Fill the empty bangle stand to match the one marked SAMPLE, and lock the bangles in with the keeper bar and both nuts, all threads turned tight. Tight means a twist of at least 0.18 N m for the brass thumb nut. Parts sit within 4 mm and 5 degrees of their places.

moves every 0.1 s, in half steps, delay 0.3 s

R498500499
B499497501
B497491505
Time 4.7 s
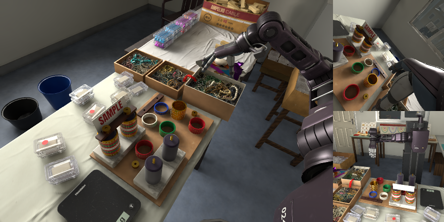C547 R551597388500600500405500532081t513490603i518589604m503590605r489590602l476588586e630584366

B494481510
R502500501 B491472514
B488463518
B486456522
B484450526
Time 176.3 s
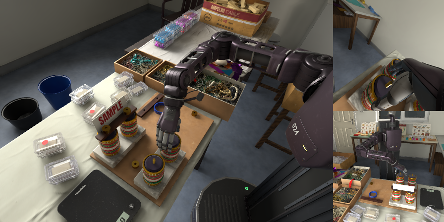C547 R514633342512599494464498407076t516495605i518586605m503582605r489587602l478583588e559586416

Rt499500500
hold
R502500501500502500500t499506500i500497500m500493501r501495500l500494503
R496498514500512500500t499512500i500491500m500487501r501489500l500488503
R488496530500522500500i500491499m500488500r500489500l500488502
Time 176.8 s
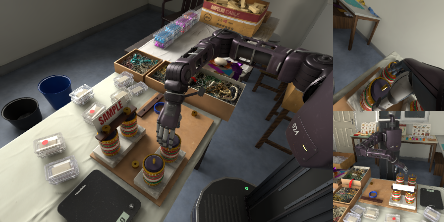C547 R514629342512599494464498407078t513494605i518585606m503584605r489585602l477583588e559585417

R485496544500532500500t500510499i500491499m500489499r500489500l500495500
R483498551502538501500t500509500i500490500m500495500r500494500e528486527
R481500554503540499500t500505500i500495500m500495500r500495500l499499500e532484529
R479502553503538499500t500503500i500495500r500496500
R480510551502538501500t501510499i500496500m500497500l500498500
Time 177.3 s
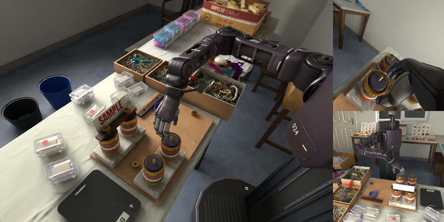C547 R511629349511599491448498415050t512508604i517572605m503569605r490571602l477570592e562584420

R480514551502540501500t500501500i500498500m500499500
R482520552502540501500
R483524551503540499500
R481526550503540499500
R482526548502540501500
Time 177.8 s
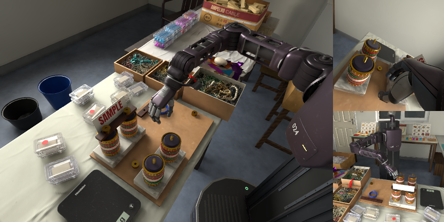C547 R506631364508599489421500439037t513516604i517565605m503565605r490566603l477568592e569582426

R482526548502540501500
R482526548502540501500
R481526550503540499500
R481526550503540499500
R481526550503540502500
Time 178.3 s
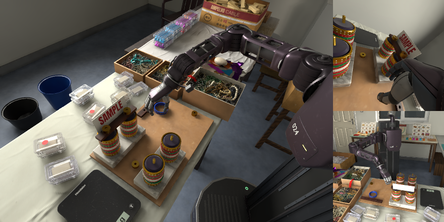C547 R501639377504599488404500471040t512513605i517566605m503565605r490566603l477568592e574584429

R482528548503540502500e498504499
R482526548503540499500e495504497
R482524548503538499500
R482526548502540501500
R482526548502540501500
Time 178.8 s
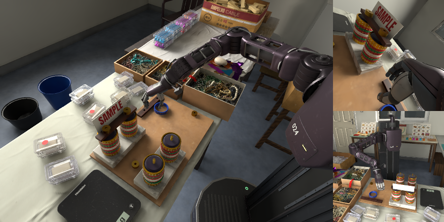C547 R495646391500599489400501508040t512513605i517566605m503565605r490566603l477568592e575587429

R483528546503538499500
R484528542503534499500
R488528530502526501500
R492524521502518501500
R496516510502510501500
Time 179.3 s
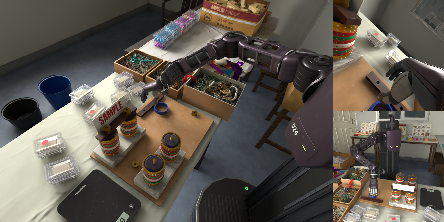C547 R490653404497600491409501542040t512513605i517566605m503565605r490566603l477568592e573591427

hold
hold
hold
R501518498
R501536498
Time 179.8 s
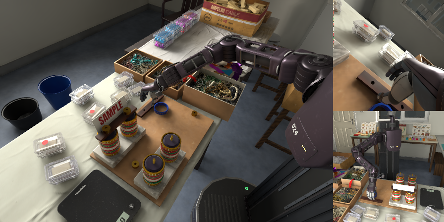C547 R489658408496600492415500552040t512513605i517566605m503565605r490566603l477568592e571594425

R502542497
R502532497
R501516498
R501506498
hold
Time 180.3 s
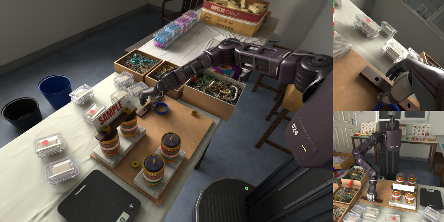C547 R489665408496600492415501552040t512513605i517566605m503565605r490566603l477568592e570597424

hold
Rt501505500i500494500r500494500
Rt502515500i501490501r500487500
Ri500490501r500487500
Ri500490500r500490499
Rt501510499i499486498r500491499
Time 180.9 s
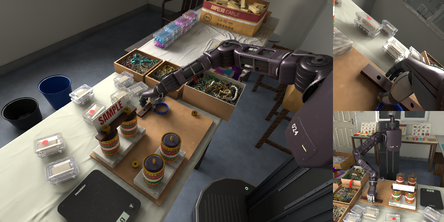C547 R489667408496600492415500552038t513514605i517564605m503565605r490565603l477568592e570598423

Rt501516497i499485496r501488497
Rt501522495r501487496
Rt501529491r501487495
Rt500531490r501489494
Rt498531490r502491494
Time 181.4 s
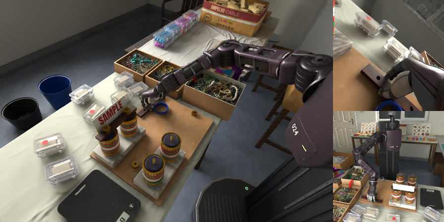C547 R489666408495600492415500552027t515520606i517555607m503565605r489551603l477568592e570598423

hold
hold
R502470497
R502440492
R503414483e503458514
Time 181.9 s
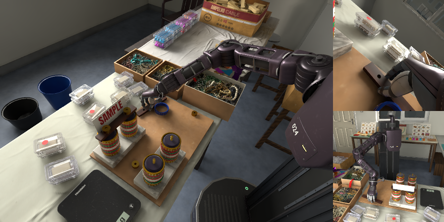C547 R489666408496600492415500552025t517523606i517557607m503565605r490550602l477568592e570598423

R504402470e498452511
R507400458
R511404448501498498500
R509406442
R511410436500498500500e480460490
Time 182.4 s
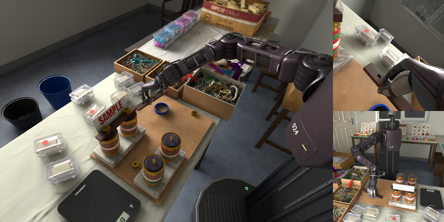C547 R489651405495600492415500552025t517524606i517557607m503565605r490550601l477568592e571590426

R513422426
R514434415
R516452404
R518468398
R519484397500498500500e453396443
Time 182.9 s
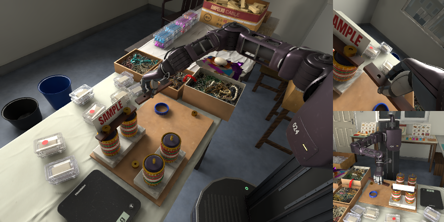C547 R492627390495600493414500551025t517524606i517557607m503565605r490550601l477568592e567581424

R519494392e451406430
R521496393e453426420
R519500392e455438409
R519500392499498497500e462438402
R520500395e470440395
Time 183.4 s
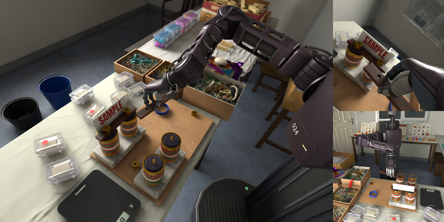C547 R496620364495600492414499551025t517524606i517557607m503565605r490550601l477568592e555563411

R519502399500498500500e479442389
R518502410e484462399
R513504428e488484427
R510506450e490500454
R507506474
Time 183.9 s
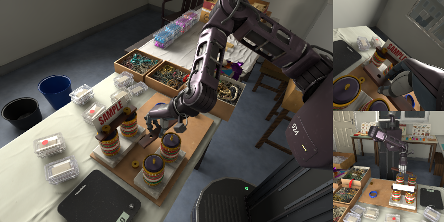C547 R501621336496600492413500550025t517524606i517557607m503565605r490550601l477568592e545547385

hold
hold
hold
hold
R501496498497492501500
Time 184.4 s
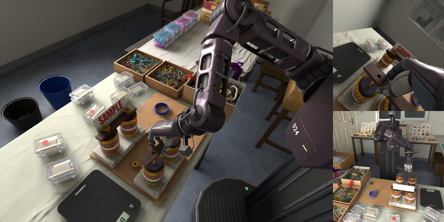C547 R502622325496600492413500550025t517524606i517557607m503565605r490550601l477568592e543545373

R500494500495484501500
R502494501495478501500
R502496501495476501500
R502500501495480501500
R503504499497486501500
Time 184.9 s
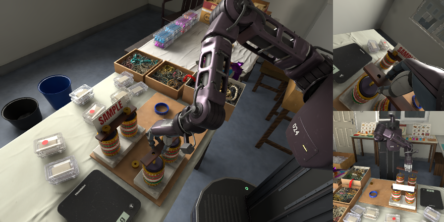C547 R502622325496599490410501544025t517524606i517557607m503565605r490550601l477568592e544545376

hold
R501500498
hold
hold
hold
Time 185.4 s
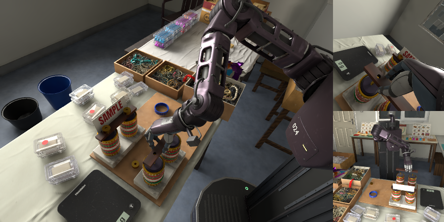C547 R503622326497599486405502531025t517524606i517557607m503565605r490550601l477568592e545546381

R501504498
R501508498498500499500
R502510497
R501510498
R501512498
R501512498
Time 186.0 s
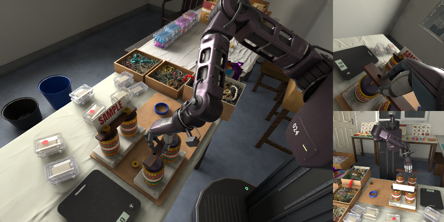C547 R502623326498599485405502531025t517524606i517557607m503565605r490550601l477568592e544547382

R502510497
R502510497
R501510498e499502495
R501510498
R501510498
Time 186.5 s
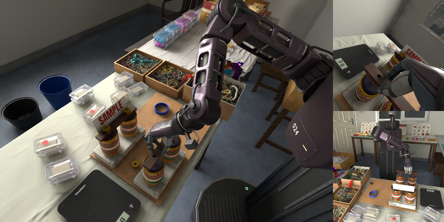C547 R502626325498599485405502531025t517524606i517557607m503565605r490550601l477568592e543549382

R503512499
R503512499
R502510497
R502510497
R501510498
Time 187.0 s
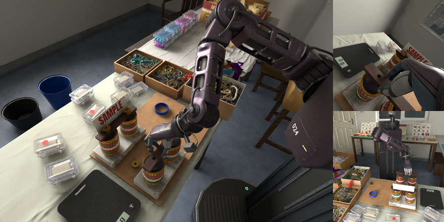C547 R502629326498599485405502531025t517524606i517557607m503565605r490550601l477568592e543551381

R501510498
R501508498
hold
hold
Rt494505498i500488497r500500501
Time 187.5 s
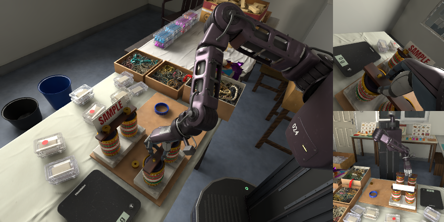C547 R502633325498599485405502531025t517524606i517557607m503565605r490550601l477568592e542553380

Rt498502499i500495499
Rt501500500i500501500m500501500r500501500l500501500
Rt501499500i500504500m500503500r500502499l500503500
Rt500497500i500506500m500506500r500505499l500506500
Rt498484498i500515498m500514500r500514500l500513497
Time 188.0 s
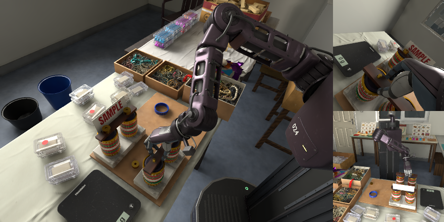C547 R502633325498599485405502531027t516521606i517557607m503565605r490551602l477568592e542553380

Rt497480498i500517498m500519500r500519501l500515495
Rt497486498i501512499m500511500r500515501l500509497
Rt497494499m500501500r500511500l500501500
Rt498499500i501500500m500494500l500496502
Ri500499500m500492500l500494503
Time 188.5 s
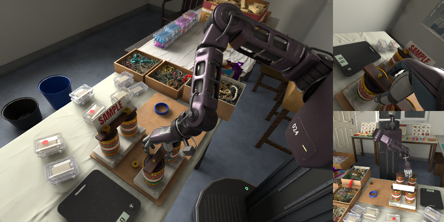C547 R502633325498599485405502531061t515505605i517574605m503583606r490568602l477584588e542553380

Rt499501500l500495502
hold
hold
R503496499
R503478499
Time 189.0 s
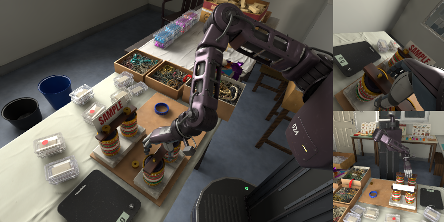C547 R502633325498599485405502531060t513503605i518576605m503576606r490576602l477578591e542553380

R502458497
R502452497e512466503
R504460498e512468503
R501474498
hold
hold
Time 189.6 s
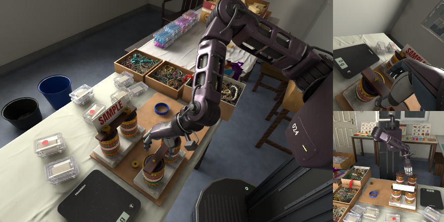C547 R502626325498599485405502531060t513503605i518576605m503575606r490576602l477577591e543549381

hold
hold
R502496497
R502486497e500488500
R501476498e500476500
R503466499e500466500
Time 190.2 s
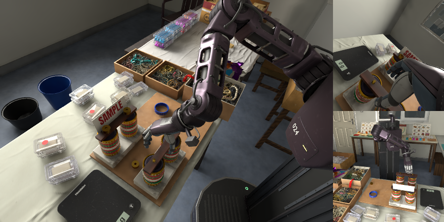C547 R502623326498599485405502531060t513503605i518576605m503575606r490576602l477577591e544547382

R503460499e500460500
R502450497e502454501
R502448497e502454501
R501450498e502454501
R501456498e500456500
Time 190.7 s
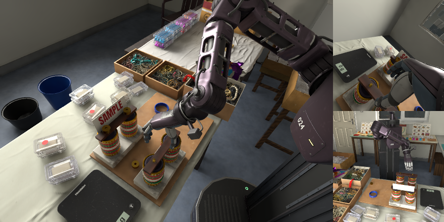C547 R502615326498599485405502531060t513503605i518576605m503575606r490576602l477577591e545540382

R501454498e500456500
R501452498e500454500
R501454498e500454500
R502456497e500456500
R502458497e500458500
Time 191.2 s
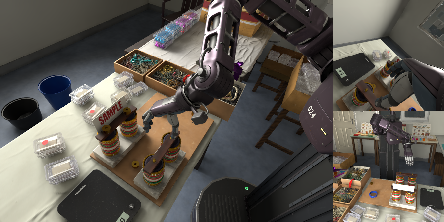C547 R502602325498599485405502531060t513503605i518576605m503575606r490576602l477577591e545528382

R503458499e500458500
R503458499e500456500
R501454498e500456500
R502454497e500458500
R502458497e500458500
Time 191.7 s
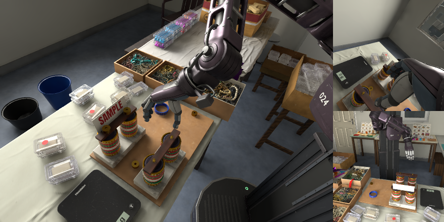C547 R502590326498599485405502531060t513503605i518576605m503575606r490576602l477577591e545516382

R502460497e500458500
R501458498e500458500
R501460498e500460500
R501458498e500460500
R502458497e500460500
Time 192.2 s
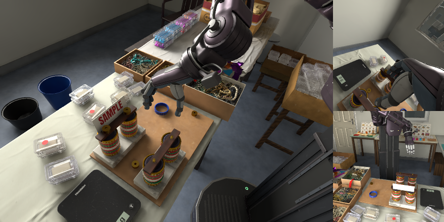C547 R502580325498599485405502531060t513503605i518576605m503575606r490576602l477577591e545505382

R504458498e500460500
R504460498e500460500
R501462498e498460499
R501470498e497464498
R502478497e497474498
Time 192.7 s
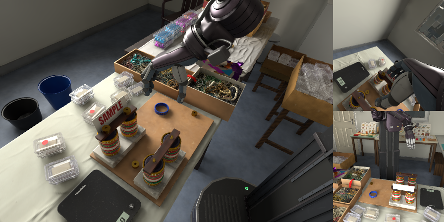C547 R502568326498599485405502531060t513503605i518576605m503575606r490576602l477577591e545494382

R502488497e498488499
hold
hold
hold
B501502498
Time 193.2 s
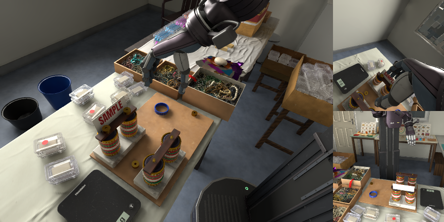C547 R502563326498599485405502531060t513503605i518576605m503575606r490576602l477577591e544486381

B504509494
B509518489
B514527483
B519535477
B523542473
B526548469
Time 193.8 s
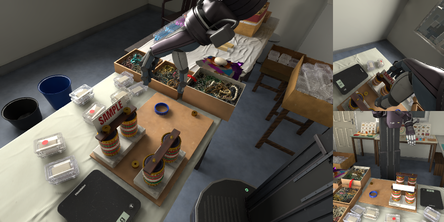C547 R502562326497599485405502532060t513503605i518576605m503575606r490576602l477577591e543486379

B529553465
B531557462
B533560461
B534561460
B534562459
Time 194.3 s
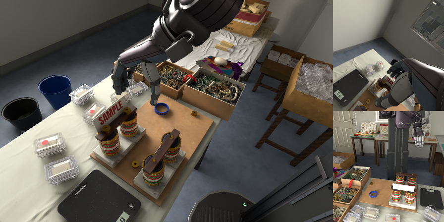C547 R489563317496599486409502541060t513503605i518576605m503575606r490576602l477577591e535486366

B533561460
B532559461
B530555464
B527549468
B524544471
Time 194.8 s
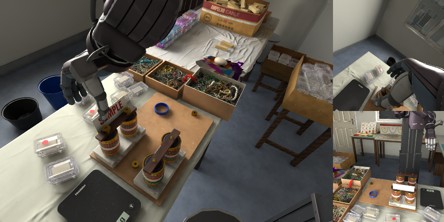C547 R466563307494599486416502555060t513503605i518576605m503575606r490576602l477577591e522486350

B520537476
B515529481
B511520487
B506511493
hold
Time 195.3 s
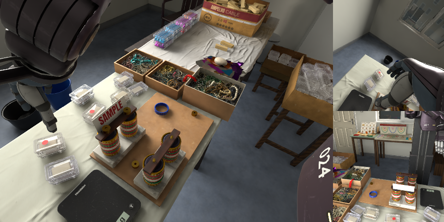C547 R449563301493599487423502564060t513503605i518576605m503575606r490576602l477577591e510486338

hold
hold
hold
hold
hold
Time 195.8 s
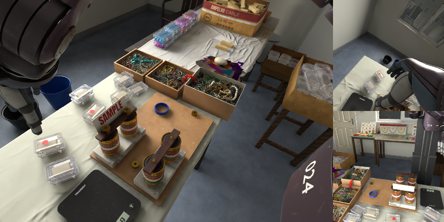C547 R446563301492599487425502566060t513503605i518576605m503575606r490576602l477577591e507486336

hold
hold
Rl500499500
Rt500499500i500502500m500501500
Rt500495500i501506500m501504500r500488498l501495502
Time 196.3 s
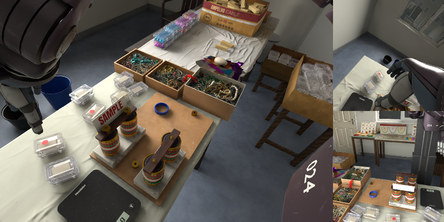C547 R446563301492599487425502566060t513503605i518576605m503575606r490576602l477577591e507486336

Rt500490500i502510500m501509500r501467484l503478501
Rt500489499i502510499m502512500r501462468l506458485
Rt500492499i501506499m501510500r501475460l505463465
Rr501490473l502483461
Rr500498487l500498476
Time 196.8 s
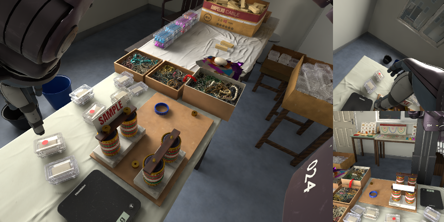C547 R446563301492599487425502566071t512497605i519583606m504580606r490559598l478568593e507486336

Rr500500496l500502492
R501502498t500507501i500496501m500495499r500500497l500500497
R510524506501510498500t500516501i500488501m500488499
R523552516501522498500t500515501i500488501m500489500
R530576523502530497500t500512500i500490499m500488500
